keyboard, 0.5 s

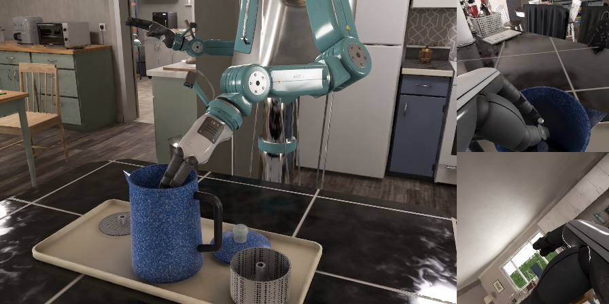R -313 80 1525, -63 -14 -76, -69 -35 63, 96, tips 15 -12 123, 21 106 124, 4 106 125. L -105 286 643, -57 82 7, 11 -1 99, 0, tips 15 -36 125, 16 -55 126, 6 -43 70. Base. Camera 448, 0 34 94, 100 0 0

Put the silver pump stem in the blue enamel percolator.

L> z6 thumb -2 10 1 index -2 -10 2
